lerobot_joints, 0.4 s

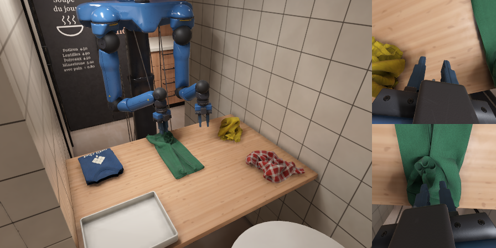R joints -41 -8 126 -3 -113 25, 315 -27 90, 10 1 -99, 24 -97 1, 22. L joints -5 -6 129 -1 -114 -25, 405 191 121, 17 0 -98, -49 -87 -8, 32. Torso joints 697. Base. Camera 1377 -459 829, -75 41 -52, 47 88 1
{"right_j1.pos": -41.0, "right_j2.pos": -8.3, "right_j3.pos": 126.1, "right_j4.pos": -3.4, "right_j5.pos": -112.9, "right_j6.pos": 25.4, "right_grip.pos": 23, "left_j1.pos": -4.8, "left_j2.pos": -5.6, "left_j3.pos": 129.1, "left_j4.pos": -0.8, "left_j5.pos": -113.6, "left_j6.pos": -25.5, "left_grip.pos": 34, "t1.pos": 697.5, "forward.pos": 0.0, "left.pos": 0.0, "turn_left.pos": 0.0}

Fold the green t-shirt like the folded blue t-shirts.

{"right_j1.pos": -41.9, "right_j2.pos": -5.8, "right_j3.pos": 120.4, "right_j4.pos": -1.7, "right_j5.pos": -112.3, "right_j6.pos": 30.9, "right_grip.pos": 23, "left_j1.pos": -4.8, "left_j2.pos": -5.6, "left_j3.pos": 129.1, "left_j4.pos": -0.8, "left_j5.pos": -113.6, "left_j6.pos": -25.5, "left_grip.pos": 34, "t1.pos": 697.5, "forward.pos": 0.0, "left.pos": 0.0, "turn_left.pos": 0.0}
